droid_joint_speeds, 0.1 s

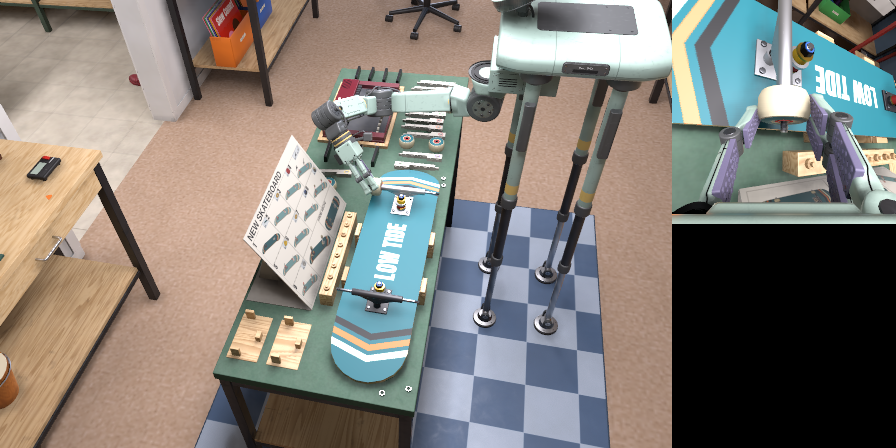R joints 7 78 -62 91 -59 95 -99, 532 393 115, -62 39 -68, 0 87 50, 51. Torso joints 601. Base. Camera 243 1694 1346, 21 -66 -72, -97 -23 -7

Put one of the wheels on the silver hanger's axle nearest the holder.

[0.00, 0.00, 0.00, -0.01, 0.00, 0.00, -0.01, 0.47, 0.000, 0.000, 0.000, 0.00]
